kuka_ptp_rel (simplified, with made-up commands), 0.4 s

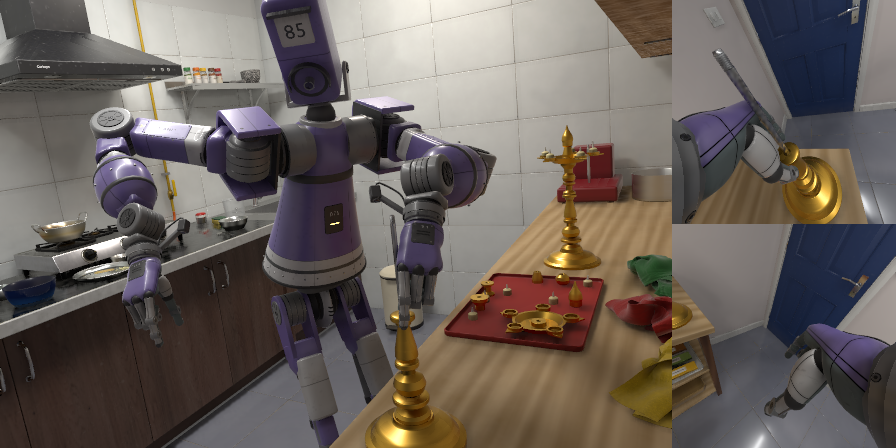R joints 78 134 -105 136 35 -18 80, 202 -456 172, 15 21 -97, 82 -57 0, 52, tips 15 1 124, 15 93 125, 7 43 75, -10 40 66. L joints 89 3 -74 69 61 -59 33, 548 -171 214, -12 -19 -97, -81 58 -1, 29, tips 15 -16 124, 15 -77 126, 6 -44 74, -10 -40 66. Torso joints 502. Base. Camera 1151 -591 505, -86 46 -19, 49 86 -12

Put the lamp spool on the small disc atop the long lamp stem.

R: PTP_REL {A1 -0.05, A2 0.10, A3 0.11, A4 0.06, A5 0.06, A6 0.07, A7 -0.01}
R: GRIP(52.0)
L: PTP_REL {A1 -8.11, A2 -3.65, A3 14.12, A4 0.12, A5 -10.73, A6 -8.13, A7 -6.00}
L: GRIP(29.1)
